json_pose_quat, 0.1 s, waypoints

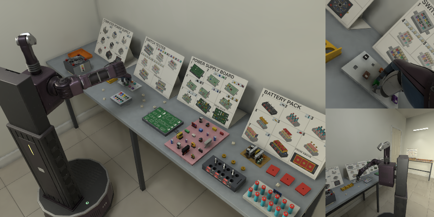R 589 -172 22, 0 0 -100, 94 -34 0, 5, tips 12 26 105, 13 50 106, 5 37 62, -8 33 55, -18 33 49. Base. Camera -810 -1262 1210, 67 39 -64, 46 -89 -6
{"arm": {"position": [0.589, -0.172, 0.022], "rotation": [0.001, -0.819, -0.574, -0.001], "gripper": 0.005, "thumb": [0.012, 0.026, 0.105], "index": [0.013, 0.050, 0.106], "middle": [0.005, 0.037, 0.062], "ring": [-0.008, 0.033, 0.055], "little": [-0.018, 0.033, 0.049]}, "base": [0.000, 0.000, 0.000]}

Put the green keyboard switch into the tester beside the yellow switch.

{"arm": {"position": [0.585, -0.175, 0.037], "rotation": [0.000, -0.821, -0.570, -0.001], "gripper": 0.000, "thumb": [0.013, 0.028, 0.104], "index": [0.014, 0.046, 0.104], "middle": [0.005, 0.037, 0.060], "ring": [-0.009, 0.034, 0.053], "little": [-0.017, 0.033, 0.048]}}
